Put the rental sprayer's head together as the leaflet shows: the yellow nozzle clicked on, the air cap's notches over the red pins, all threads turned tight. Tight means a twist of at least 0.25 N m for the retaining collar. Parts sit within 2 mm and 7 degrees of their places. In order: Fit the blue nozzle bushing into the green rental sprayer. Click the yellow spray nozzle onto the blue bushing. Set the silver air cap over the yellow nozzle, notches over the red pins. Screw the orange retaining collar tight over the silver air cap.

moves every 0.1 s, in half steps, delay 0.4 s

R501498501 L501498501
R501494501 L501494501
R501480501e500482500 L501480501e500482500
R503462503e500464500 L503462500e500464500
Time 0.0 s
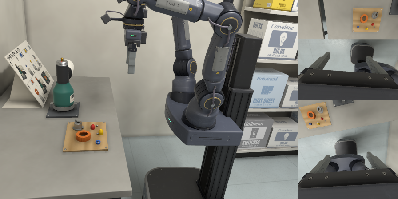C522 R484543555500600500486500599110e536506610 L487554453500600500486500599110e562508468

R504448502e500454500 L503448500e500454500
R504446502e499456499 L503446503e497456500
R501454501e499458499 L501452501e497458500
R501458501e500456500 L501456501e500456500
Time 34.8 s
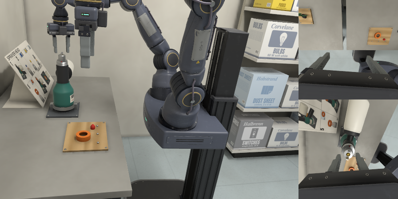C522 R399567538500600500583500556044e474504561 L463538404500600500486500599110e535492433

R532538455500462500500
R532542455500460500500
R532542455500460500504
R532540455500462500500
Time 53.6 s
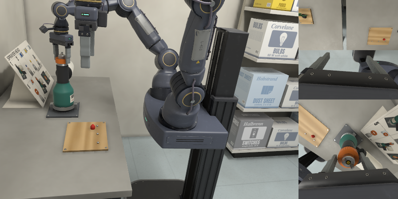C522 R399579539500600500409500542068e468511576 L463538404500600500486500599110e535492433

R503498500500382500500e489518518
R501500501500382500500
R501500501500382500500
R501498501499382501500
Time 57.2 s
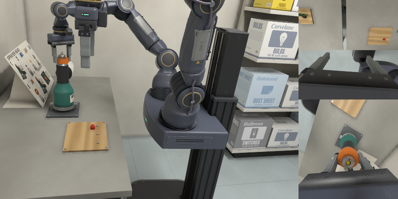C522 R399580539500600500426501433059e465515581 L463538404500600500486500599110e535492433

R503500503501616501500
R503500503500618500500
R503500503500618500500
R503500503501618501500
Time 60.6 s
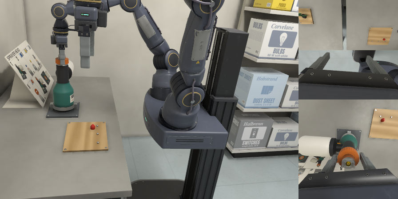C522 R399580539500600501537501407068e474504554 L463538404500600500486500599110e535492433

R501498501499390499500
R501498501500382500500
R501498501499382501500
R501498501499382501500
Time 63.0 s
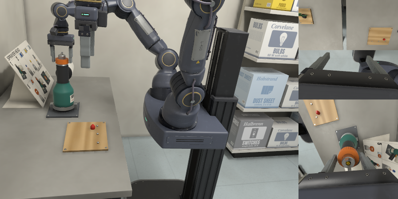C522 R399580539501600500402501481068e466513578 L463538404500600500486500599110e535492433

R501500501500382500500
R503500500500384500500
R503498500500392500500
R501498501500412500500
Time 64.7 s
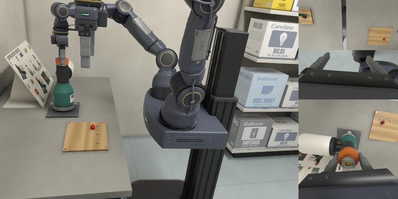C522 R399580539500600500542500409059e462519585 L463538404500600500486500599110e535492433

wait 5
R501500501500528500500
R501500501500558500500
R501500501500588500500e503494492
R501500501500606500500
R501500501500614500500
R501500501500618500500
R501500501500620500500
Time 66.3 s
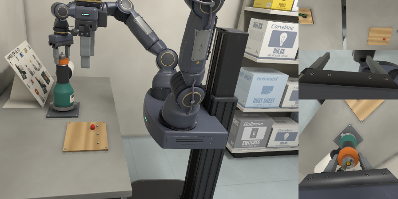C522 R399580539500600500449500414059e464516582 L463538404500600500486500599110e535492433

R503500503500618500500e505494487
R503500503500618500500
R503500503500618500500
R503500503500618500500
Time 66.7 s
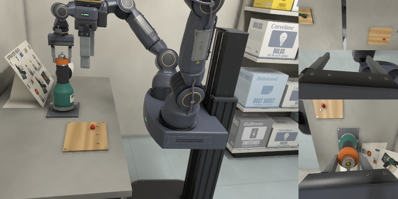C522 R399580539500600500402500481059e466513579 L463538404500600500486500599110e535492433

R504500502500620500500
R504500502500618500500
R504500502500618500500
R504500502500620500500
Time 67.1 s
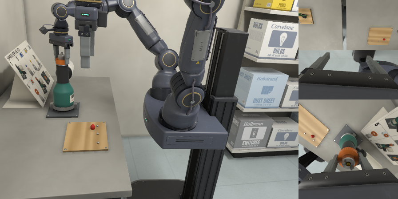C522 R399581539500600500419500559059e468511575 L463538404500600500486500599110e535493433

R504500502500618500500
R504500502500618500500
R504500502500616500500
R504500502500618500500e504494483
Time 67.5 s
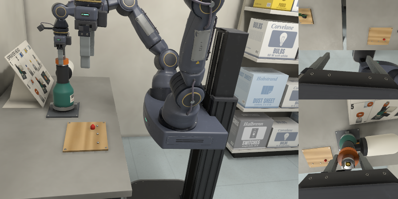C522 R399581539500600500491500600059e469509571 L463538404500600500486500599110e535493433

R504500502500618500500
R504500502500618500500
R504500502500618500500
R503500500500620500500
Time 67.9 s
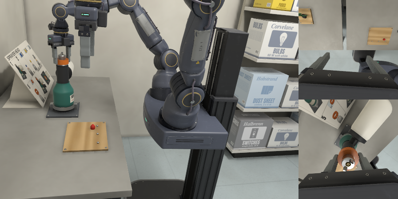C522 R399581539500600500567500574059e471507567 L463538404500600500486500599110e535493433

R503500500500618500500
R503500500500620500500
R503500500500616500500
R501500501500598500500
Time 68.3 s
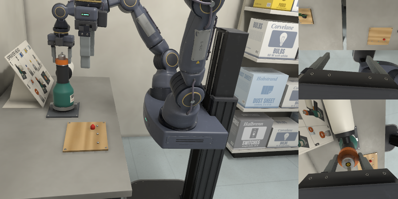C522 R399581539500600500600500499059e472505563 L463538404500600500486500599110e535492433

R501500501500578500500
R501500501500544500500
hold
R503500503500508500500
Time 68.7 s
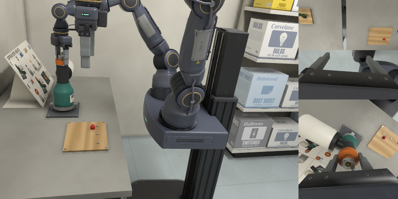C522 R399581539500600500567500426059e474505557 L463538404500600500486500599110e535492433

hold
hold
R503500503500504500521
hold
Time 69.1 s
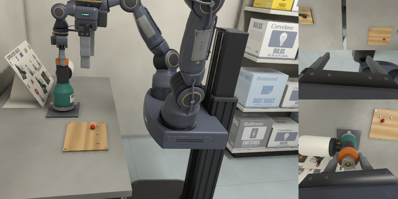C522 R399581539500600500538500407059e474505555 L463538404500600500486500599110e535492433

hold
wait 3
R503494500
R503478500
R501456501
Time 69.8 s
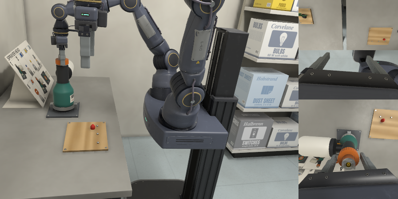C522 R399581539500600500537500407077e474505555 L463538404500600500486500599110e535492433

R501430501
R507414502
R529414506
R559432511
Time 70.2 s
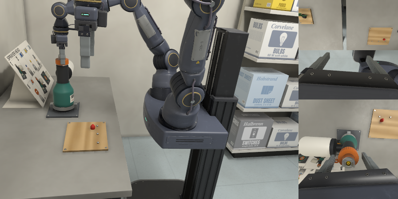C522 R399578539500600500536500407080e474504555 L463538404500600500486500599110e535492433

R584452515
R594466517e585454522
R580480516e573466512
R555488512e551480505
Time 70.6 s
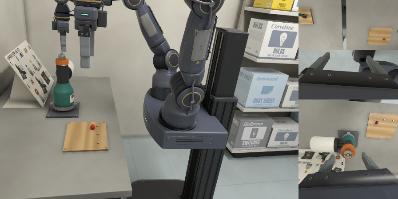C522 R403563539500600500536500407080e478502556 L463538404500600500486500599110e535492433

R529494508e524492503
hold
hold
hold
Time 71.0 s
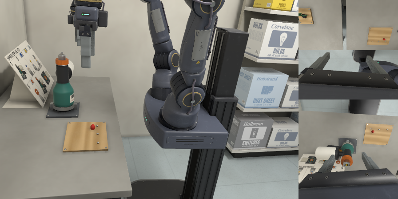C522 R419556542499600500536500407080e494493561 L463538404500600500486500599110e535492433

hold
hold
hold
hold
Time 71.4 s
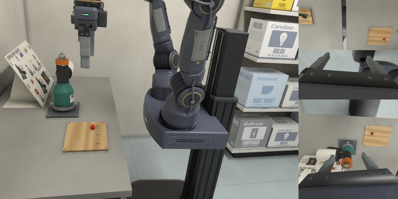C522 R421556543500600500536500407080e497491562 L463538404500600500486500599110e535493433

hold
hold
hold
hold
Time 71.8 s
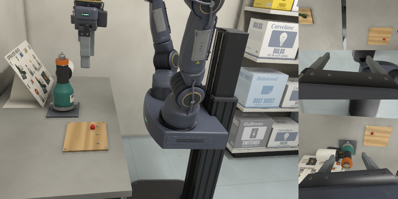C522 R421556543500600500536500407080e497492561 L463538404500600500486500599110e535493433

hold
hold
hold
hold
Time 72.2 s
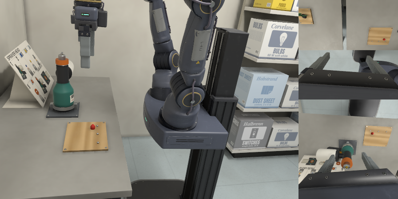C522 R421556543500600500536500407080e497492561 L463538404500600500486500599110e535493433

done
